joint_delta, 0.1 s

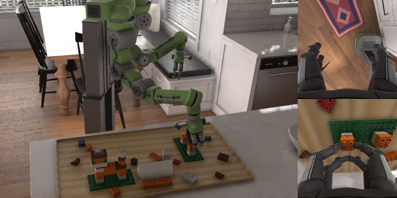R joints 33 0 59 48 141 129 -12, 508 -434 68, 14 7 -99, -42 91 0, 24, tips 18 -19 145, 18 21 146, -18 6 141, -18 -4 140. L joints 40 -39 72 82 65 -154 115, 316 397 73, 0 0 -100, 0 -100 0, 126, tips 18 74 147, 18 -74 147, -18 -74 147, -18 74 147. Torso joints 808. Base. Camera 530 -1779 982, -17 87 -46, 98 20 3

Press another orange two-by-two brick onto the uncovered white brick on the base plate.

R499511486492500493511485t501535481i501452468m500470479r500529479
